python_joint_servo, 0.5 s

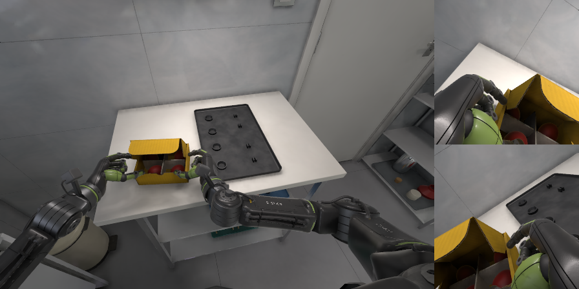R joints 34 30 -71 118 -25 -68 147, 491 -6 896, 58 71 -40, 78 -63 3, 40, tips 15 10 124, 15 85 122, 7 44 70, -10 40 63, -21 39 57. L joints 13 46 -31 114 24 -28 98, 514 139 900, 36 -84 -41, -92 -38 -2, 36, tips 15 -13 124, 15 -84 124, 6 -44 71, -9 -40 63, -22 -41 55. Torso joints 402. Base. Head -13 46. Camera 100 -17 1372, 67 -16 -72, -23 -97 0
right.servo_j([0.592, 0.526, -1.233, 2.056, -0.435, -1.190, 2.567])
right.gripper.move(0.040)
right.move_thumb(0.015, 0.010, 0.124)
right.move_index(0.015, 0.085, 0.122)
right.move_middle(0.007, 0.044, 0.070)
right.move_ring(-0.010, 0.040, 0.063)
right.move_little(-0.021, 0.039, 0.057)
left.servo_j([0.228, 0.797, -0.536, 1.994, 0.410, -0.492, 1.703])
left.gripper.move(0.036)
left.move_thumb(0.015, -0.013, 0.124)
left.move_index(0.015, -0.084, 0.124)
left.move_middle(0.006, -0.044, 0.071)
left.move_ring(-0.009, -0.040, 0.063)
left.move_little(-0.022, -0.041, 0.055)
torso.move(0.402)
base.move(0.000, 0.000, 0.000)
head.move(-0.231, 0.803)

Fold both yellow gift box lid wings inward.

right.servo_j([0.749, 0.706, -1.270, 2.114, -0.090, -0.956, 2.397])
right.gripper.move(0.037)
right.move_thumb(0.015, 0.011, 0.124)
right.move_index(0.015, 0.082, 0.125)
right.move_middle(0.007, 0.044, 0.074)
right.move_ring(-0.010, 0.040, 0.065)
right.move_little(-0.021, 0.039, 0.060)
left.servo_j([0.729, 1.073, -1.072, 1.891, 1.053, -0.313, 1.304])
left.gripper.move(0.037)
left.move_thumb(0.014, -0.010, 0.124)
left.move_index(0.015, -0.082, 0.125)
left.move_middle(0.007, -0.044, 0.074)
left.move_ring(-0.009, -0.040, 0.066)
left.move_little(-0.021, -0.039, 0.060)
